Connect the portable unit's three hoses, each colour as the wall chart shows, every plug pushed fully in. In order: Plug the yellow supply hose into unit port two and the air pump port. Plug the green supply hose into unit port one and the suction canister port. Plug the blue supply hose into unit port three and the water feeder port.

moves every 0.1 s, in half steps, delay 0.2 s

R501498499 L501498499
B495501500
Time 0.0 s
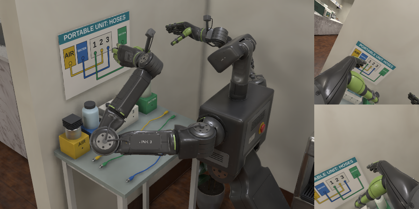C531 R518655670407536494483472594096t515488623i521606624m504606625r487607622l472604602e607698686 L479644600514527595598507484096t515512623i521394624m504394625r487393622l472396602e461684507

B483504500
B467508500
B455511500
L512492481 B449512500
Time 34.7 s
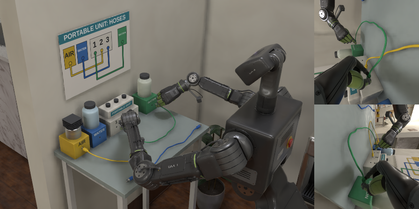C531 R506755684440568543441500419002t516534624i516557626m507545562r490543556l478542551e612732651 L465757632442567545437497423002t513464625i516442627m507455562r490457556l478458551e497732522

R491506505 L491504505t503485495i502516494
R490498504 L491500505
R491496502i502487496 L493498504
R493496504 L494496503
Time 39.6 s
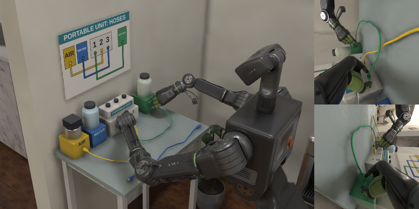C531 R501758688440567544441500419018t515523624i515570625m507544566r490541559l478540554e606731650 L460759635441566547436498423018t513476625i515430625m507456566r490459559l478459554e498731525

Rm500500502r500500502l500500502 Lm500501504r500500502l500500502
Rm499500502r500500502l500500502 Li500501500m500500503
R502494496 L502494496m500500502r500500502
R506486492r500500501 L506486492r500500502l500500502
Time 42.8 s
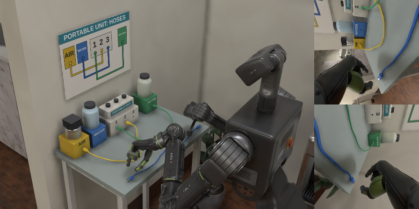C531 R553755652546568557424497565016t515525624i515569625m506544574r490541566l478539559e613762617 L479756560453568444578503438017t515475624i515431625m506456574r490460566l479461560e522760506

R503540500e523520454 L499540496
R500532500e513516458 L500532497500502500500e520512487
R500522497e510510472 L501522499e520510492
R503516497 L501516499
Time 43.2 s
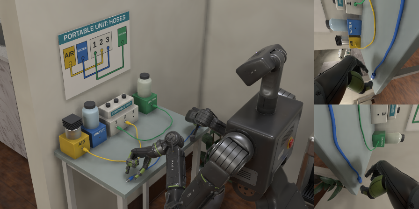C531 R554764653544568558422497563016t515525624i515569625m506544574r490541566l478539559e618766608 L478764558452568444578503437017t515475624i515431625m506456574r490460566l479461560e526763502

R501508499
L501502499
hold
Rt502500501 Lt502500500
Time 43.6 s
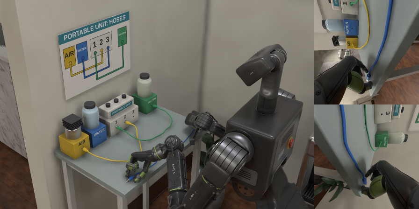C531 R554766653544568558422497563016t513525624i515569625m506544574r490541566l478539559e619767606 L479767558452568444577503437016t513475624i515431625m506456574r490460566l479461560e528763501

Rt503500501 Lt503500500
hold
Rt503505500i500496500 Lt502495500i500505500
Rt502506500
Ri500496500 Li500506500
Rt502506500i500496500 Lt502495500i501506500
Rt502505500i500496500 Li501506500
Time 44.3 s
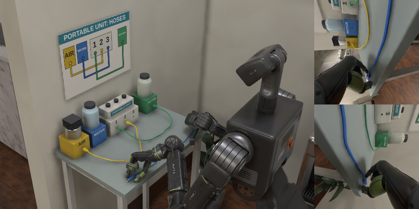C531 R554766653544568558422497563011t513528625i515566625m506544574r490541566l478539559e619767606 L479767558452568444577503437011t513472624i515435626m506456574r490460566l479461560e528763501

Rt502506500i500495500 Lt502496500i501507500
Rt502506500i501495500 Lt501496500i501508499
Rt502506500i501494500 Lt501496500i501509499
Rt502506500i501493500 Lt501498500i501506499
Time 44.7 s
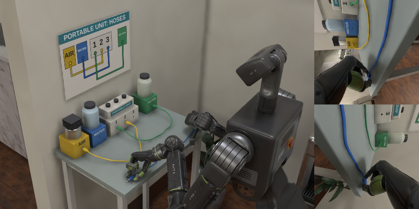C531 R554766653544568559422496563004t513534625i515563626m506544574r490541566l478539559e619767606 L479767558452568444577503437005t514468624i515439627m506456574r490460566l479461560e528763501

Rt502503499i501496499 Lt501495498i501508497m500500499l500500499
Rt502509497i502491497m500500498r500500499l501500499 Lt502489496i502513495m500500497r500500497l500500498
Rt502514494i502486494m500500497r500500497l501500497 Lt502485495i503517494l501500497
Rt503515494i503484494m500500497 Li503516494m500500497r500500497
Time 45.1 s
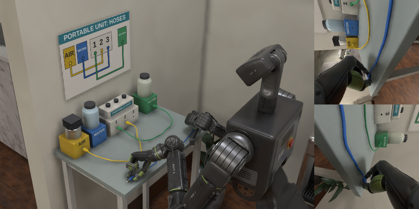C531 R554766653544568559422496563001t514536625i515561626m506544574r490541566l478539559e619767606 L478767558452568444577503437003t514467624i516442626m506456574r490460566l479461559e528763501

Rt502515495i503484494m500500497r500500497l501500497 Lm500500497r500500497l501499497
Rm500500497r500500497l501500498 Lm500500497r500500497
Rm500500497l500500498 Lm500500497r500500497l500500498
Rt502514495m500500497r500500497l500500498 Lm500500497r500500497l500500498
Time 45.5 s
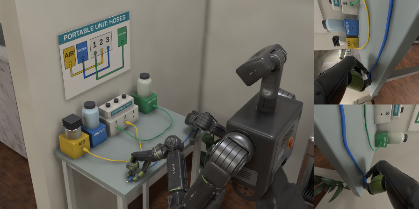C531 R554766653544568559422496563000t514538624i516561626m506544571r490540562l479539556e619767606 L478767558452568444577503437002t514466624i516443626m506456570r490460561l479461556e528763501

R501498499t502517494i503480493m500500497l500500498 L501500499t502483494i503519492m500500497l500500498
R500486497t504527488i505472487m500500497r500501497l500501498 L500488500t503474489i505528487m500500497r500499498l500499498
R496470498500498500500t504530486i506469485m500500497 L500472503t504471487i506530485m500500497
R489460497500486500500t503523490i504476490m500500497l500501498 L498460507500512500500t503478492i504523490l500499499
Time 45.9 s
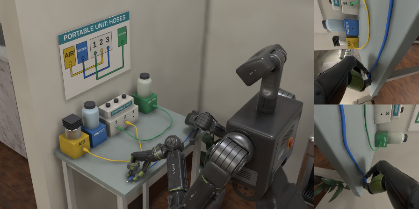C531 R554766653544568559422497563000t514538624i515560626m506544567r490540559l479539553e618767607 L478767558452568444577503437002t514466624i516443626m506456566r490460558l479460553e528763501

R480458493499474499500t502514495i502484495m500500497r499501498 L497458514499526499500t503486495i503515494m500499498r499499499l500499499
R469458493499462499500m500501498l500501499 L493458522499538499500t503487496
R457458491499454499500t505513496r500501499 L489458529499544499500i501515494r500499499l500499499
R445462490499450499500t506515495i502483493r500502499 L483462537499548499500t503483494i501518493r500499499
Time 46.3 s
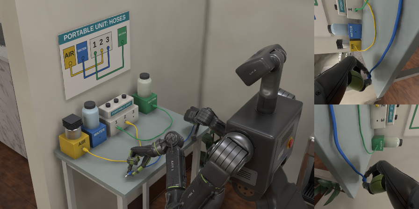C531 R550758652537568564415497552000t512538624i518560626m506544563r490542556l478541551e616765610 L477759561446568450569502427002t514466624i518443626m506455563r490459557l478459552e523761501

R437468493497450500500t506519493i503480492 L479468546499550499500t503479492i502520491r500498499
R428474495497450500500t505523491i504478491 L475474553501550499500t504476491i504523490
R422478495497450500500t504526489i504475489 L472478555501550499500t504474489i505526487
R418484493497448500500t504529487i503473487 L472484558500550497500t505471487i505529485
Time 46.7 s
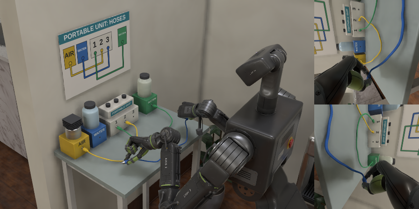C531 R536751651512569572402499518001t514537624i516559626m506545563r490543556l478541551e612762617 L473752571432568472538500408002t514466624i517443626m506455563r490457556l478458551e516757499

R417488495499448501500t506530486i500470484 L469488561499550499500t505470487i506530485
R417490497499450501500t509529486 L466490561499552499500
R416494500497450500500t511530486 L463494561500552497500
R418498505497448500500 L463496558500550497500
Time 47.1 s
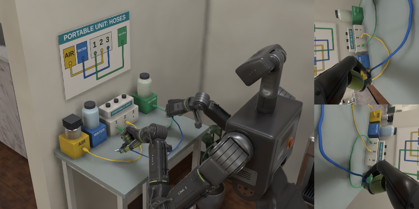C531 R517748650485569571402500480000t510538624i517559626m506545563r490543556l478541551e606756625 L466749586427569498502499400002t514466624i516444626m506455563r490457556l478458551e507750499

R422500506497448500500 L463500555500550497500
R430502509497448500500 L462502551500550497500
R439502513497450500500 L462502545500550497500
R454502515497456500500i505471486 L469502534501544499500
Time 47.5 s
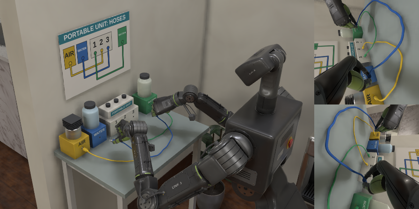C531 R498748651461570559417501445000t513537624i517559626m506545563r490543556l478541551e599748634 L458749599433570523465498406001t514466624i516444626m506455563r490457556l478458551e498741501

R467502514499464501500 L476502524501536499500
R478502512499476501500 L482502516501524499500
R484500509499486501500 L487500512500514500500t504477491i504523490
R491498505t503525489i504478490 L493500507500506500500t504485495i503515494m500500499l500500499
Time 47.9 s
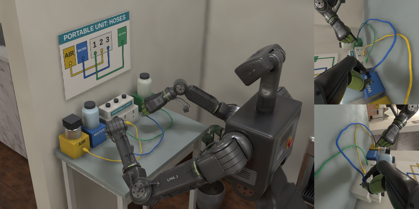C531 R488749654446571545437500423000t516537625i516559625m506545563r490543556l478541551e594741639 L452750607444571542439499421001t514466624i516444626m506455563r490457556l478458551e494734506

R499498501500498500500t502516494i502486495m500500499l500501499 Lt503486496i502514495
hold
Rt502515495
Rm500500501
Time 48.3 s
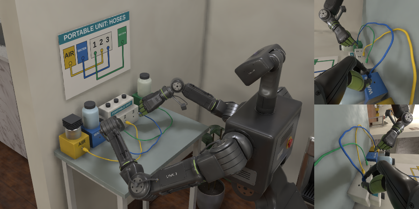C531 R486749655444571542440500420000t517537625i517560626m506545562r490544555l478542550e593740639 L450750609446571545436499423002t515466624i516443626m507455562r490457556l478458550e494734508

hold
R503498500
R503500500
L503496500
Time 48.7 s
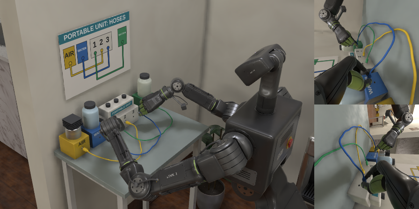C531 R486749655444571542440500420001t517537625i515560626m506545563r490544555l478542550e593740639 L450750609446571545436499423002t515466624i516443626m507455562r490457556l478458550e494734508

Rt500515495l500500501
hold
hold
hold
